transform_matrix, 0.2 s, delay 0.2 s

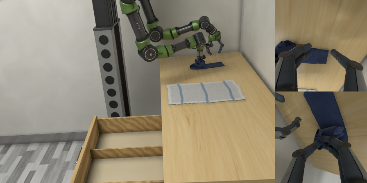R 481 145 861, 1 45 -89, -15 -88 -45, 0, tips 0 -6 145, 12 9 146, -12 9 146. L 580 230 854, 2 1 -100, 96 26 2, 50, tips 0 34 145, 12 -33 147, -12 -33 147. Base. Camera 455 -1902 1597, -19 88 -43, 98 17 -10
right matrix: 0.988 -0.152 0.009 0.481 -0.140 -0.882 0.450 0.145 -0.060 -0.446 -0.893 0.861; gripper: 0.000; thumb: 0.000 -0.006 0.145; index: 0.012 0.009 0.146; middle: -0.012 0.009 0.146
left matrix: -0.263 0.965 0.017 0.580 0.965 0.263 0.008 0.230 0.003 0.018 -1.000 0.854; gripper: 0.050; thumb: 0.000 0.034 0.145; index: 0.012 -0.033 0.147; middle: -0.012 -0.033 0.147
base: 0.000 0.000 0.000

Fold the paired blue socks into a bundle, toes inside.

right matrix: 0.988 -0.154 0.009 0.451 -0.140 -0.868 0.477 0.140 -0.066 -0.473 -0.879 0.823; thumb: 0.000 0.010 0.136; index: 0.012 -0.005 0.141; middle: -0.012 -0.003 0.141
left matrix: -0.247 0.969 0.003 0.599 0.969 0.247 -0.002 0.166 -0.002 0.002 -1.000 0.828
